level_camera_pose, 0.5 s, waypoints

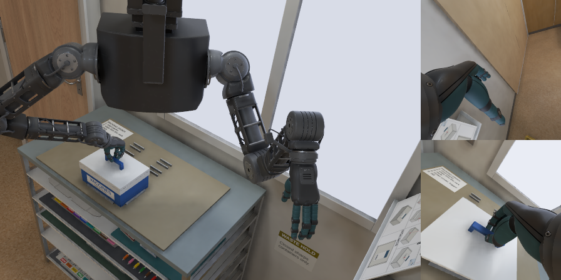R -293 1109 1278, 0 100 1, 59 -1 81, 10, tips 14 34 124, 22 59 125, 5 59 124, -10 43 56. L 272 705 650, 0 100 0, -9 0 100, 96, tips 15 12 123, 21 -106 124, 4 -106 125, -13 -107 122. Base. Camera 1270, 6 60 79, 99 -11 0
R427777570500600501559499581010t500500500i500500500m500500500r500500500 L568676413500600500491500600096t500500500i500500500m500500500r500500500 B500500500

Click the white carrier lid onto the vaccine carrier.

R427781569500600501559499581000t506534484i499486494m500484492
